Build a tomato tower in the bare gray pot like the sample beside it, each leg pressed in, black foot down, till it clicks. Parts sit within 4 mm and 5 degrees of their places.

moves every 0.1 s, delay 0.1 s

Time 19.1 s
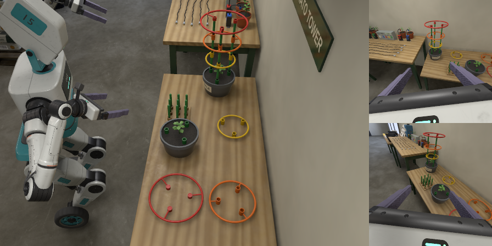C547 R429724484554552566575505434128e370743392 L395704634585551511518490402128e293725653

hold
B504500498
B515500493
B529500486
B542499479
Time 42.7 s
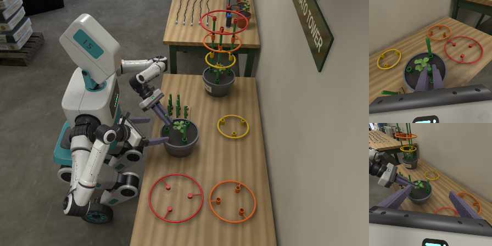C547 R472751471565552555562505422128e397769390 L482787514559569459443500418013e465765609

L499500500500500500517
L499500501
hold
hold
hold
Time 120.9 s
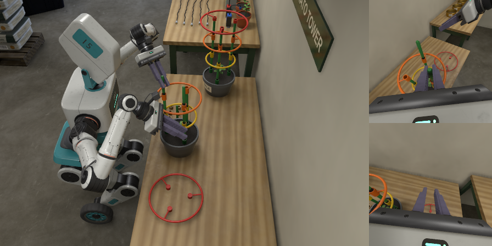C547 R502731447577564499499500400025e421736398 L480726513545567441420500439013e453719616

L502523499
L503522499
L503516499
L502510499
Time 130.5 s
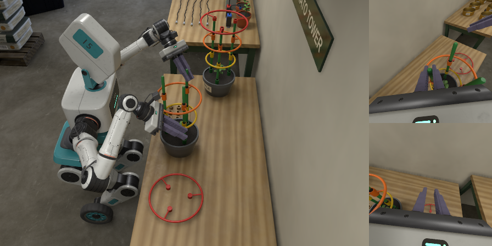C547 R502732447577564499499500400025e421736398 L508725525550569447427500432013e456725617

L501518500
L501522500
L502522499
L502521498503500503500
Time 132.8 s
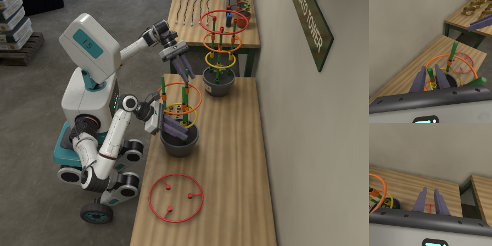C547 R502732447577564499499500400025e421736398 L507726525549569448427500432030e456725617

R489540479500501501500 L484473519
R488546477500501501500 L485473525500499500500
R488548476500501501500 L491480535499497500500
R488548476500501501500 L498488544499495499500e484501527
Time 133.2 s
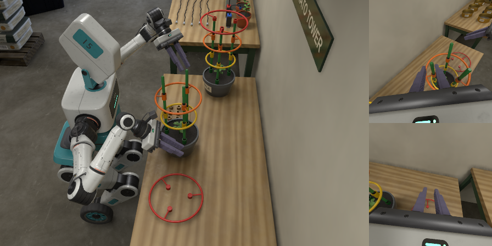C547 R498751437576565498498500400025e408746391 L501714535550569448428500431030e452721620

R488548476500501502500 L503494549499495499500
R488548476 L504496549499495499500
R488548476500501501500e455513502 L505497549499494499500e493506514
R488548475500501501500e458511505 L504496549499494499500e483509524
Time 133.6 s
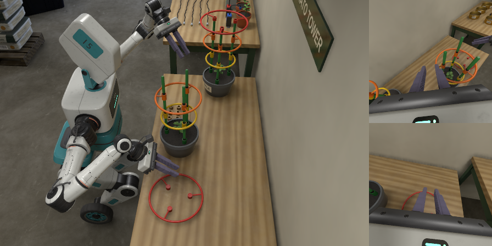C547 R493772427575566497497500400025e387754389 L502711556556567451434500425030e445723632

R488548475500501502500e463507507 L504496549499494498500
R487547476500501502500 L503496548499494498500
R487548476 L503498539499495499500
R488548475500501501500 L503498528500497500500
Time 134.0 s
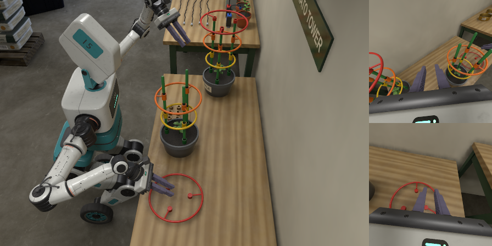C547 R487793416573568496495500400025e370757391 L503710577561565454440500420030e438727642

R488548475500502501500 L501498515500498500500
R488547476e486501505 Le499500501
R490539480500501501500e491503504
R493529485
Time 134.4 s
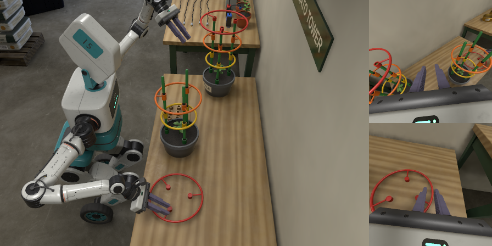C547 R482813405573569495493500400025e361757395 L504709582562564456442500418030e436729645

R495516492500501501500
hold
R500500500
hold
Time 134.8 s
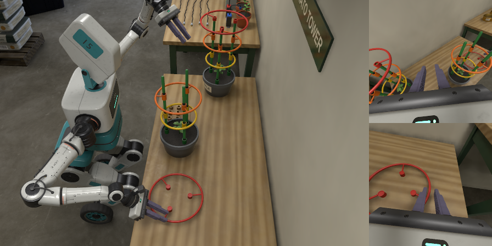C547 R481819402572569494492500400025e359757395 L504709582562564456442500418030e436729645

R502501500
R507510501
R513519501
R517523500
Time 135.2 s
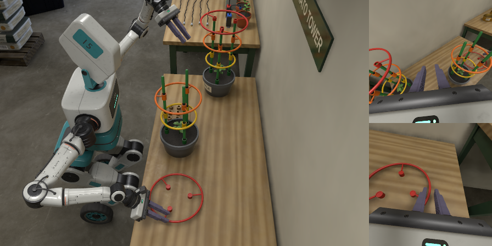C547 R483822403572569495493500400025e361757394 L504709582562564456442500418030e436729645

R517523499
R513519500
R508513500
R504506499
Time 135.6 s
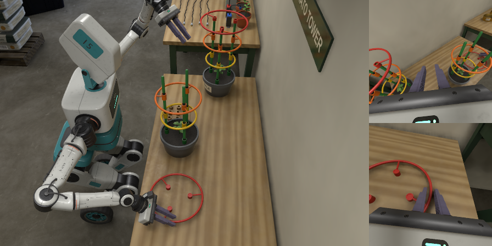C547 R489831403572569495493500400025e371758391 L504709582562564456442500418030e436729645

hold
hold
R500500500500499501475
hold
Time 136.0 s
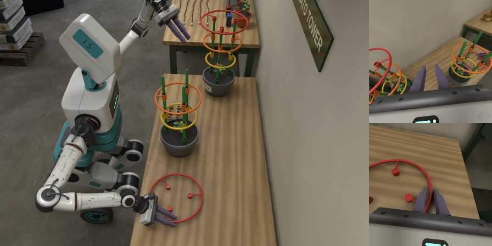C547 R490832402572569495493500400025e373758391 L504709582562564456442500418030e436729645

R500500500500500500500
hold
hold
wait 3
R500484500
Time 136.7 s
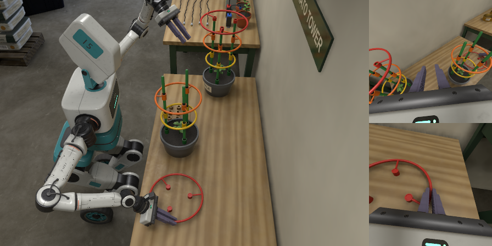C547 R490832402572570495493500400009e373758391 L504709582562564456442500418030e436729645

R500468500
R500458502 L500500501
R501453502501499500500e490502503
R502451503501498500500
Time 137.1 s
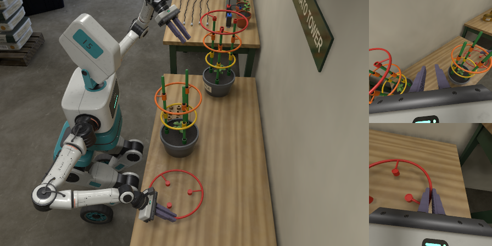C547 R490821402571570495493499400009e370757391 L504709582562564456442500418030e436729645

R502451504500498499500
R502451506500497499500
R502451506500497500500
R503450507500496500500
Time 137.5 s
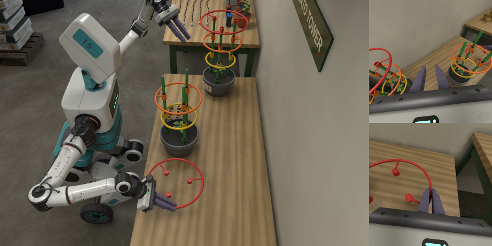C547 R490799404572569497497500400009e368758392 L504709582562564456442500418030e436729645

R503449509500495500500e517502496
R503447510501494500500
R504446511501494500500
R504447512500493500500
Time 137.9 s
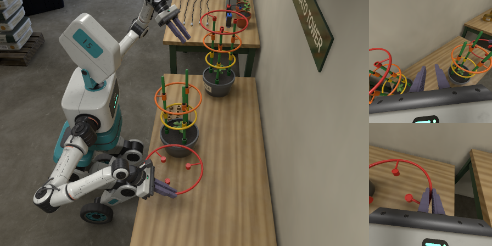C547 R491776408572570503504500400009e375757390 L504709582562564456442500418030e436728645

R504447513500493499500
R505446514500493499500
R505446514500493500500
R505447514500492500500
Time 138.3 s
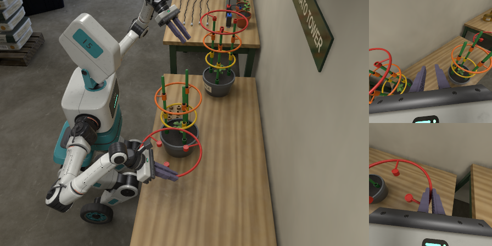C547 R493753414571570511515500401009e389753389 L504709582563564456442500418030e436728645

R504447514500492499500
R505448517500492499500
R507449521500492500500e538470514
R509452527500492500500
